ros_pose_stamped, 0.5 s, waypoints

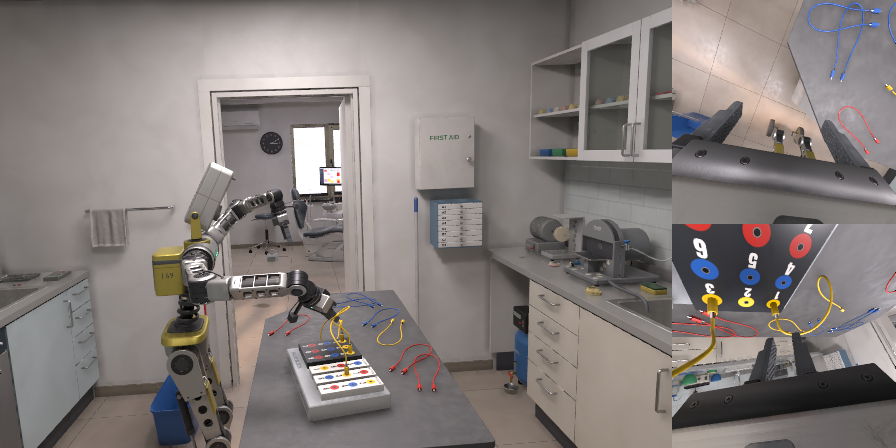R 495 -507 158, 54 46 -70, -60 80 7, 23. L 418 240 287, 24 0 -97, 8 -100 2, 110. Base. Camera 271 -1954 679, 17 97 -15, 98 -17 -4
right_pose: {position: {x: 0.4951, y: -0.5066, z: 0.1584}, orientation: {x: -0.278, y: 0.880, z: 0.151, w: 0.355}}
right_gripper: {position: 0.0232}
left_pose: {position: {x: 0.4178, y: 0.2402, z: 0.2873}, orientation: {x: 0.992, y: 0.042, z: 0.121, w: 0.005}}
left_gripper: {position: 0.1100}
base: {forward: 0.0000, left: 0.0000, turn_left: 0.000}

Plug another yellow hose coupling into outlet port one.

right_pose: {position: {x: 0.5117, y: -0.4305, z: 0.1885}, orientation: {x: -0.005, y: 0.926, z: 0.276, w: 0.256}}
right_gripper: {position: 0.0247}
left_pose: {position: {x: 0.4182, y: 0.2402, z: 0.2870}, orientation: {x: 0.992, y: 0.043, z: 0.122, w: 0.010}}
base: {forward: -0.0002, left: 0.0001, turn_left: 0.000}
